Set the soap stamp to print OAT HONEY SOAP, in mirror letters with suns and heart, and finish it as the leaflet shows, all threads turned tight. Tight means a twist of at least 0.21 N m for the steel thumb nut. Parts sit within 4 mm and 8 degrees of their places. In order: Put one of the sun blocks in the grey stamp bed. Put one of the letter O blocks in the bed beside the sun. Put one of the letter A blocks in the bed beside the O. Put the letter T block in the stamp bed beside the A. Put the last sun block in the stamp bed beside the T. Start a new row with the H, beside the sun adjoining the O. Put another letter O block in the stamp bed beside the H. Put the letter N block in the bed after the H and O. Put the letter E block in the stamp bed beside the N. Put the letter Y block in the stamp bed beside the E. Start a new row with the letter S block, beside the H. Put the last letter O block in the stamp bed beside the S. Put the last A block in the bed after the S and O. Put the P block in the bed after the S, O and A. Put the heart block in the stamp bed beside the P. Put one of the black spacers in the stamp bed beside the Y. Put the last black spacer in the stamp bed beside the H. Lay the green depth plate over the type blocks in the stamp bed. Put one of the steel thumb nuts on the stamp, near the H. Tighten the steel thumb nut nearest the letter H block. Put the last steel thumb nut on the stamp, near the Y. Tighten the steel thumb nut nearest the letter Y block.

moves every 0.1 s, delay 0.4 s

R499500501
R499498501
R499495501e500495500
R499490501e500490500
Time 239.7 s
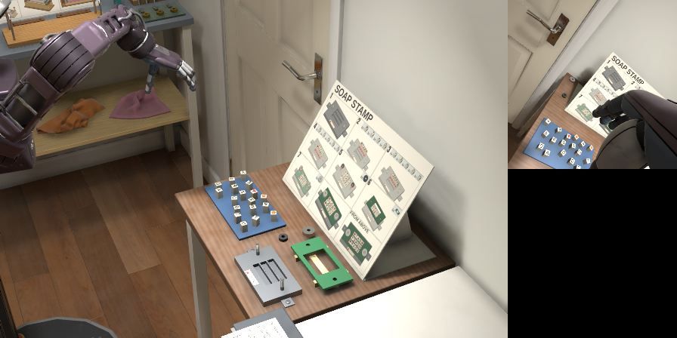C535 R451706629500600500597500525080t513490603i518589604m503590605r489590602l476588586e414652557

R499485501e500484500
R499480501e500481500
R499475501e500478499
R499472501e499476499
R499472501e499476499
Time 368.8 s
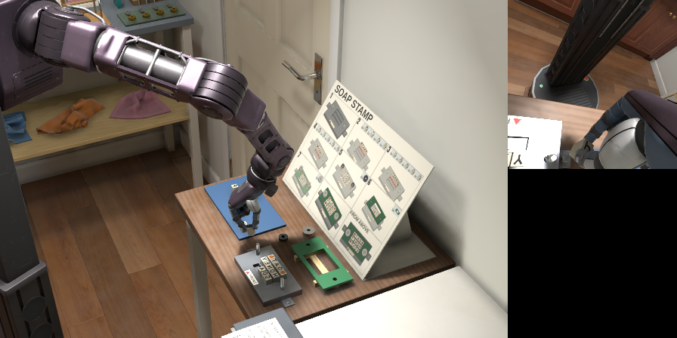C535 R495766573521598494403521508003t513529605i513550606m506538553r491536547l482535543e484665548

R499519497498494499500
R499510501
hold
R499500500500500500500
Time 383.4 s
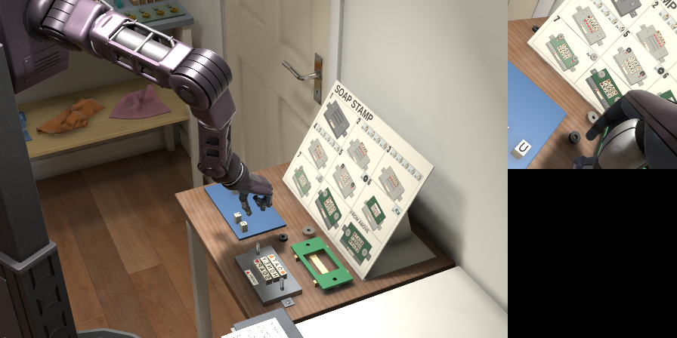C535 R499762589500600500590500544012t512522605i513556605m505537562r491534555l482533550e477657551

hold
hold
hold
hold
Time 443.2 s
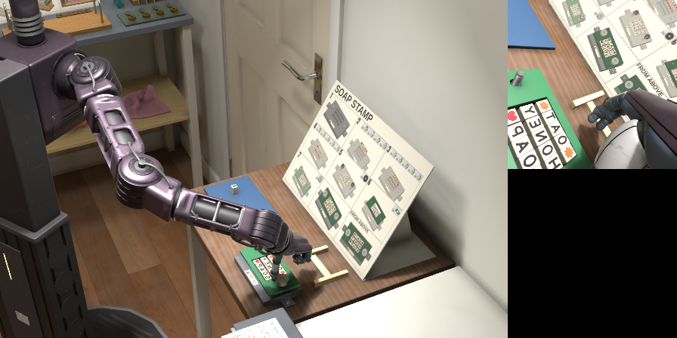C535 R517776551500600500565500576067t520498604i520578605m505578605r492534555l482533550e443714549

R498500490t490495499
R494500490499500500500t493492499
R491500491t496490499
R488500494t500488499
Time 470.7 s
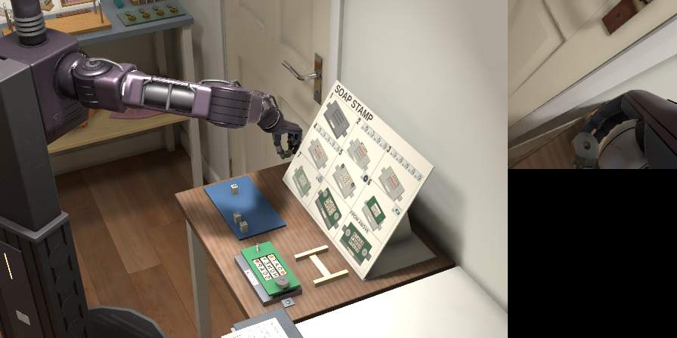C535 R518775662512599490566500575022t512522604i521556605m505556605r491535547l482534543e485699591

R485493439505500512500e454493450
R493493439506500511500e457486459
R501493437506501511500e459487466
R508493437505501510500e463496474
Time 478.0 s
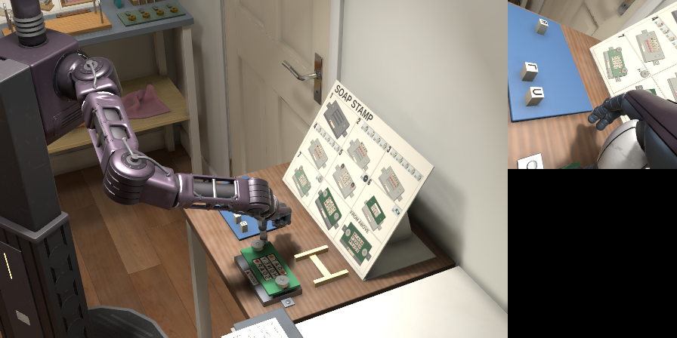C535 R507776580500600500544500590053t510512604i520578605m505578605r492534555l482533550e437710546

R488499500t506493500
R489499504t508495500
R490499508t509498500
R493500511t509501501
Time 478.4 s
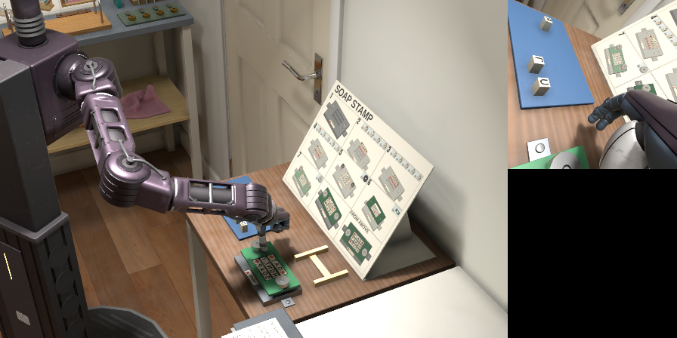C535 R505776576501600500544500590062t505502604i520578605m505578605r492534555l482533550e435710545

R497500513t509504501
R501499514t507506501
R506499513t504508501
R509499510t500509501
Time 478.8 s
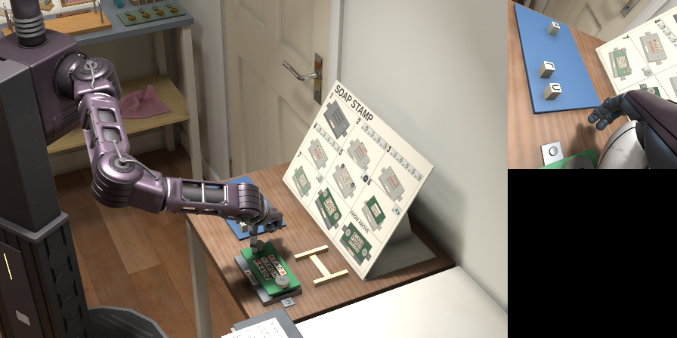C535 R501776576501600500544500590070t509494603i520578605m505578605r492534555l482533550e432709544

R511500506t496509501
R512499502500500500500t494509501
R512500497
R511500493t490503500
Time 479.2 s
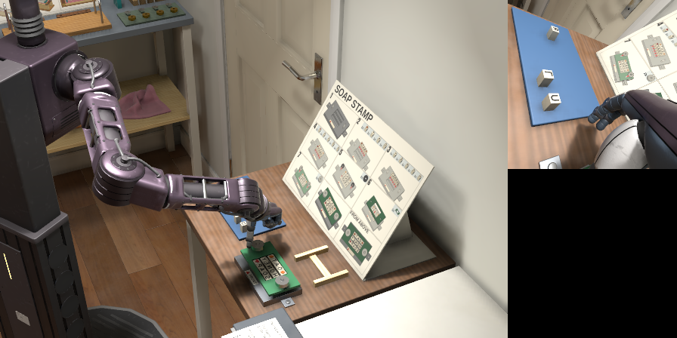C535 R502776581500600500544500590069t521496604i520578605m505578605r492534555l482533550e433709544

R507501490t488498500
R502501488t486493500
R497501487t484489499
R492501489t488485499
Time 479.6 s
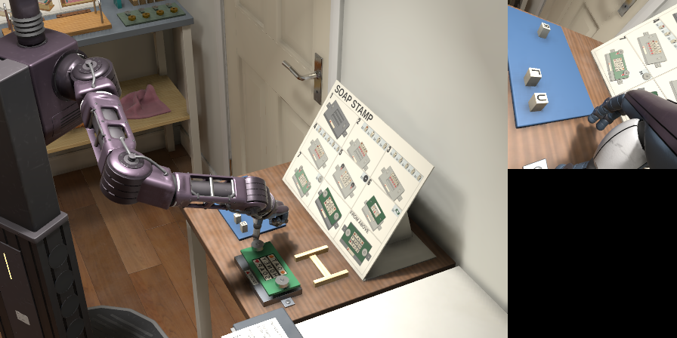C535 R505776581500600500544500590056t525509605i520578605m505578605r492534555l482533550e437709545

R489500493t494483498
R488499498t500487499
R489499503t503492499
R491500507t506499501
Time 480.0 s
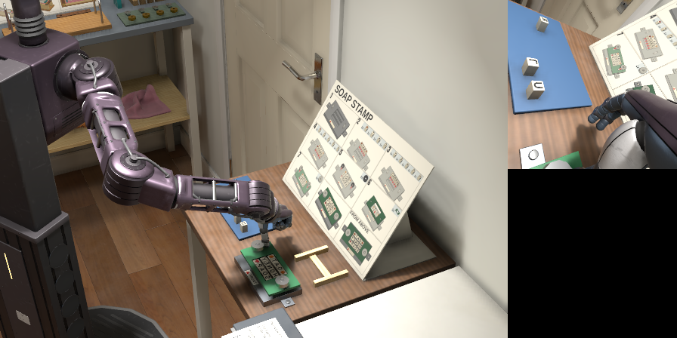C535 R507776577500600500544500590054t507511604i520578605m505578605r492534555l482533550e437710545

R493500509t507504501
R496500511t508507502
R499500513t509509502
R504499515t507510502
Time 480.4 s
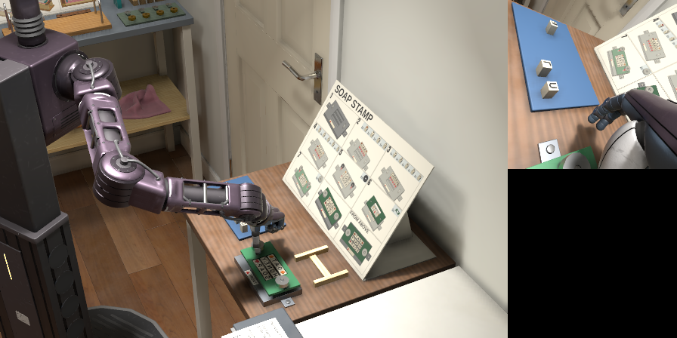C535 R502776576500600500544500590070t505495603i520578605m505578605r492534555l482533550e433710544

R509499513t503512501
R511500509t499513501
R513500503t495512501
R512500498t493508500
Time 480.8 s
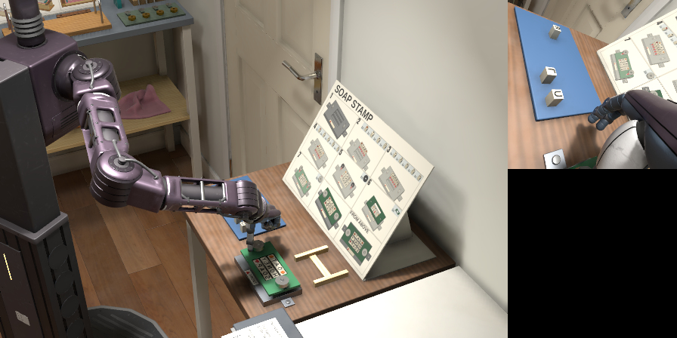C535 R500776579500600500544500590071t515494604i520578605m505578605r492534555l482533550e432709544

R510500494t491503500
R507500491t489498500
R503500489t489493500
R499500489t490489500
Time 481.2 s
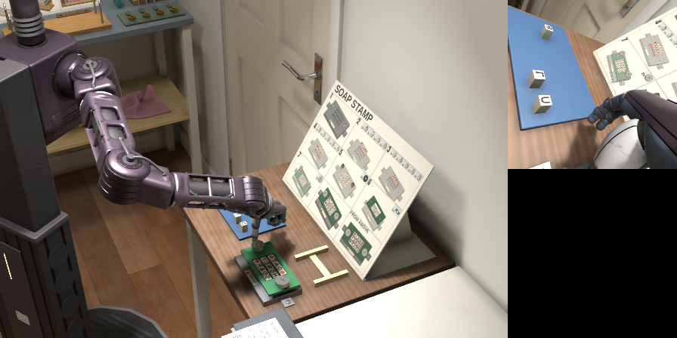C535 R504776582500600500544500590057t521508605i520578605m505578605r492534555l482533550e436709545

R494500490t494487499
R491500492t499486499
R488500496t503487499
R488500500t506490499
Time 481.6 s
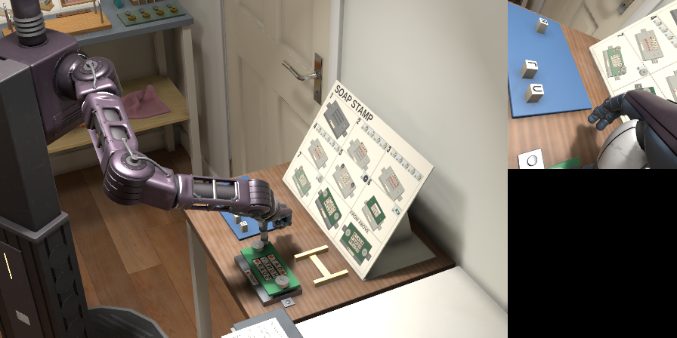C535 R507776578500600500544500590052t510513605i520578605m505578605r492534555l482533550e437710546

R489499505t508493500
R491499509t509498500
R495499511t506501501
R498500512t506504501
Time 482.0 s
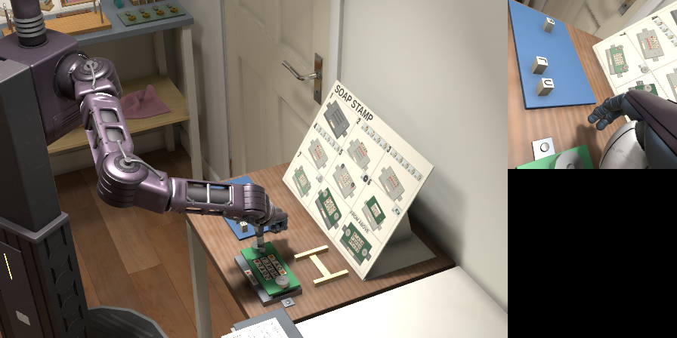C535 R504776575500600500544500590065t504499603i520578605m505578605r492534555l482533550e434710545

R502500513t505506501
R506500512t503508501
R510499510t499509501
R512499505t496509501
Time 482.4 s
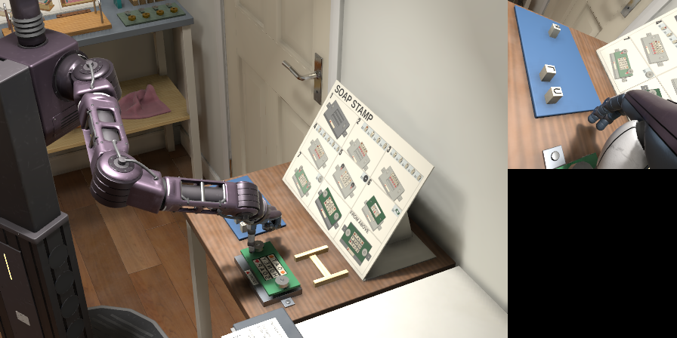C535 R501776578500600500544500590072t512492603i520578605m505578605r492534555l482533550e432709544

R513499501t493508501
R512500496t489508501
R511500493t485506501
R508501489t482502500
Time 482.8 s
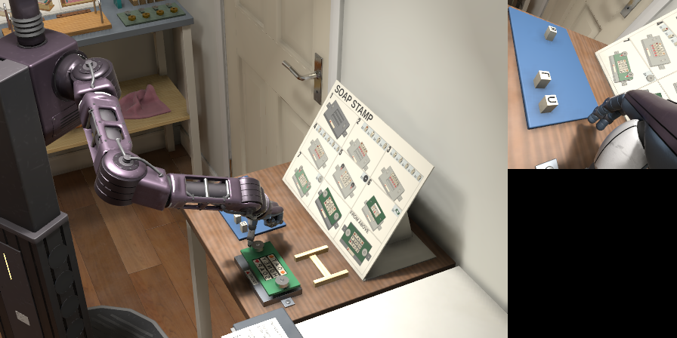C535 R502776581500600500544500590068t522497604i520578605m505578605r492534555l482533550e434709544

R503501487t481495500
R497501487t484490499
R492500491t490487498
R489500495t496487498
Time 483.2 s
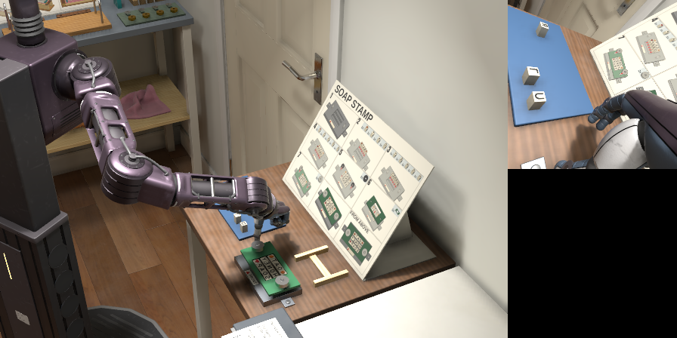C535 R506776580500600500545500589053t523511605i520578605m505578605r492534555l482533550e437710545

R488499499t504493500
R489500503t508497501
R491500507t510500502
R493500509t510502501
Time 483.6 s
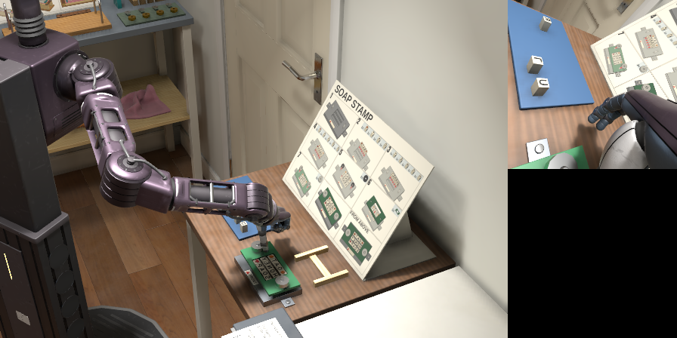C535 R505776576500600500544500590061t503504603i520578605m505578605r492534555l482533550e436710545

Rt511504501
Rt509507501
Rt505508501
Rt502508501
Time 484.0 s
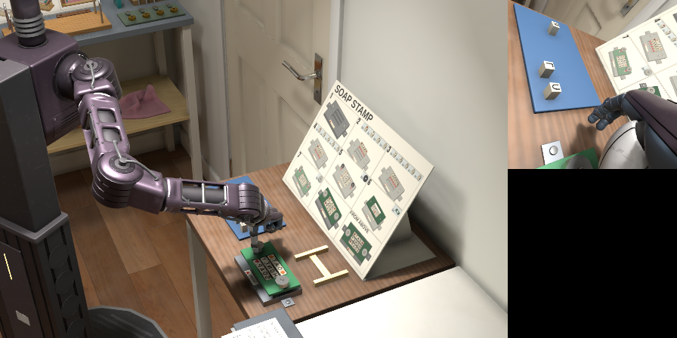C535 R501776576500600500544500590070t507495603i520578605m505578605r492534555l482533550e432710544

hold
R500499504t499508501
R501499506t498508501
R502499508t497509501
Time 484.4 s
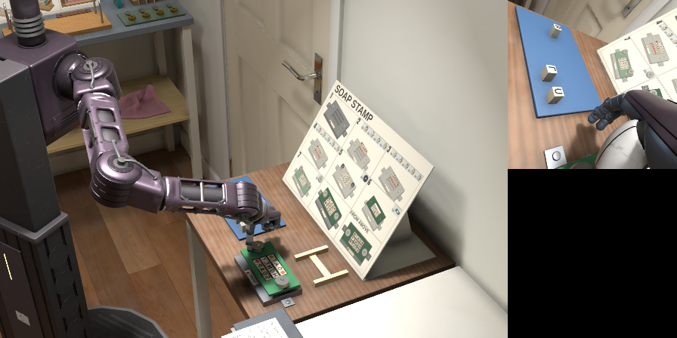C535 R501776577500600500544500590068t517497604i520578605m505578605r492534555l482533550e432709544

R502500509t496509501
R503500509
R505500507t494509500
R507499506t493508500
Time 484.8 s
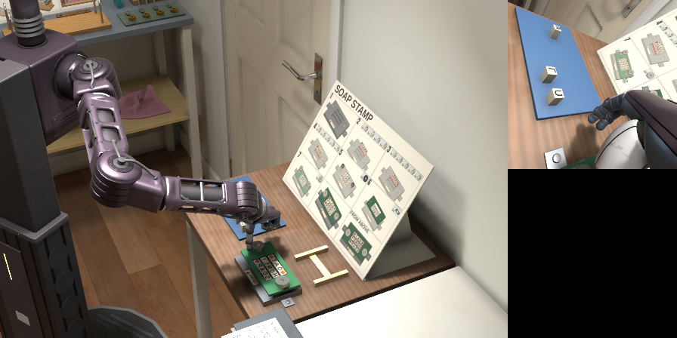C535 R500776578500600500544500590066t517499604i520578605m505578605r492534555l482533550e432709544

R508499505t491506500
R508499504t490504500
R508500502t488500499
R508500500t489497499
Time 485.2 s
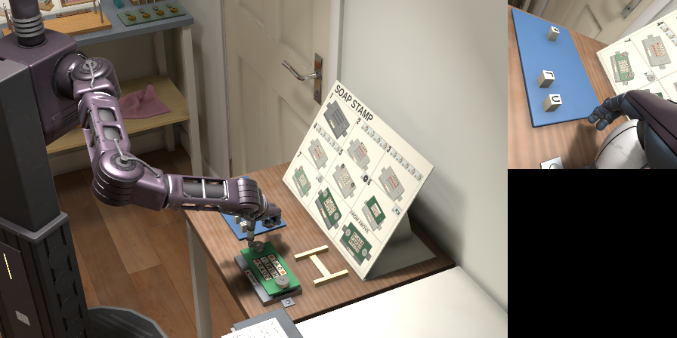C535 R501776580500600500544500590061t519503605i520578605m505578605r492534555l482533550e433709544

R507500499t491494499
R506500497t493492499
R505500496t496490499
R504499495t498489499
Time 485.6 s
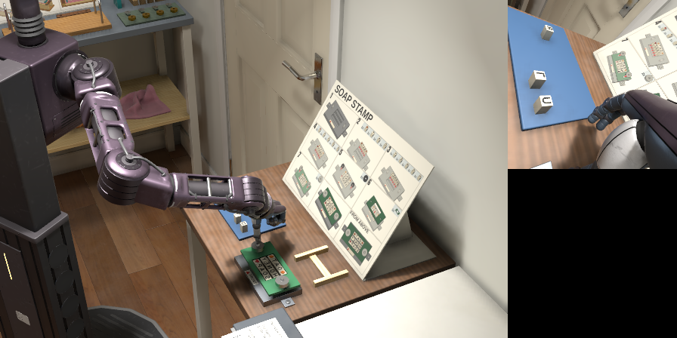C535 R504776582500600500544500590054t513511605i520578605m505578605r492534555l482533550e435709545

R503499495t500488499
R501499494t502488499
R499500494t503488499
R498500493t505489499
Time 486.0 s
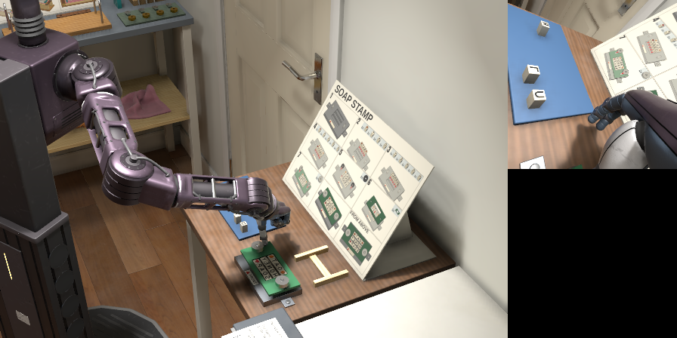C535 R506776581500600500544500590057t507508604i520578605m505578605r492534555l482533550e437710545

R497500494t507490499
R496500494t508490499
R494500495t508491499
R493500495t509490499
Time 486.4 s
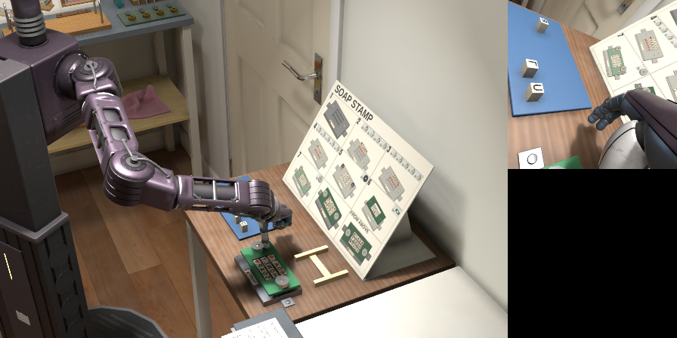C535 R507776578500600500544500590062t506503604i520578605m505578605r492534555l482533550e437710546

R491500496t510489498
R490500497t511488498
R490499500t512493499
R493499502t506500500
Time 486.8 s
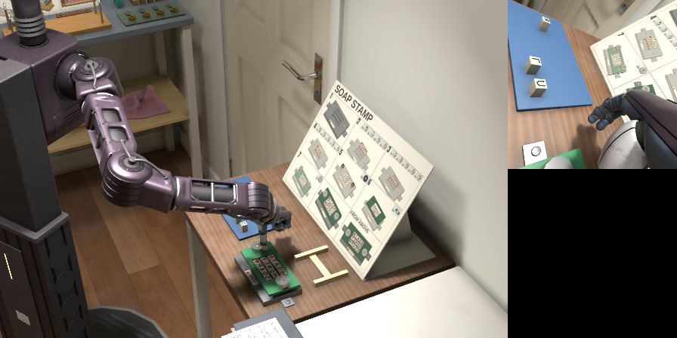C535 R506776577501600500543500590062t507503604i520578605m505578605r492534555l482533550e436711545

R495500504t498507501
R496500505t495508502
R496500506t494507501e499494499
R496499507t496507501e502497500
